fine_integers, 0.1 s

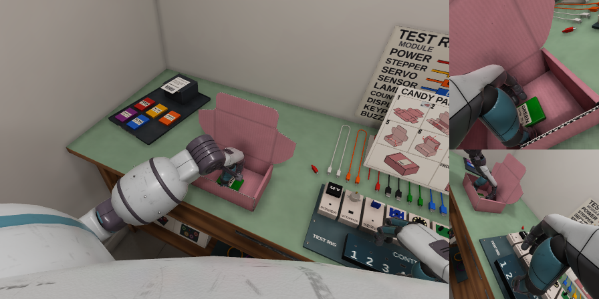R 599 -90 965, 17 13 -98, 58 79 21, 60, tips 21 18 153, 30 98 155, 5 98 154. L 603 386 824, 0 -1 -100, -97 -25 0, 64, tips 21 -15 153, 30 -100 155, 6 -99 155. Base. Camera 167 28 1558, 51 46 -72, 68 -74 1
59859,-9015,96487,9492,28564,2745,5997,2136,1763,15307,3005,9775,15451,540,9825,15429,60266,38603,82355,24815,-19149,101,6401,2089,-1546,15297,2987,-10038,15485,559,-9936,15460,0,0,0

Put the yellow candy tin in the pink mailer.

59863,-9014,96485,9493,28564,2743,6017,2149,1736,15307,3001,9760,15453,544,9771,15450,60266,38603,83555,24812,-19148,100,6332,2094,-1545,15298,2986,-10003,15483,562,-9972,15463,-1,1,0
